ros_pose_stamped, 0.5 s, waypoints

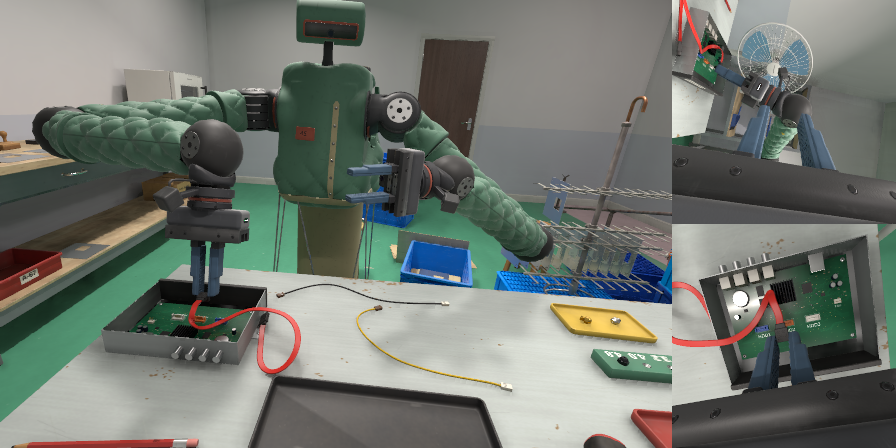R 810 -25 59, 28 2 -96, 9 -100 0, 13. L 693 181 210, 60 -80 0, 0 0 100, 33. Camera 1226 234 331, -93 -14 -33, -17 98 5
right_pose: {position: {x: 0.8103, y: -0.0254, z: 0.0586}, orientation: {x: -0.989, y: -0.046, z: -0.140, w: 0.006}}
right_gripper: {position: 0.0128}
left_pose: {position: {x: 0.6930, y: 0.1812, z: 0.2101}, orientation: {x: 0.671, y: 0.225, z: 0.223, w: 0.670}}
left_gripper: {position: 0.0328}

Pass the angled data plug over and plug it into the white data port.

right_pose: {position: {x: 0.8180, y: -0.0447, z: 0.0550}, orientation: {x: -0.989, y: -0.046, z: -0.140, w: 0.006}}
right_gripper: {position: 0.0002}
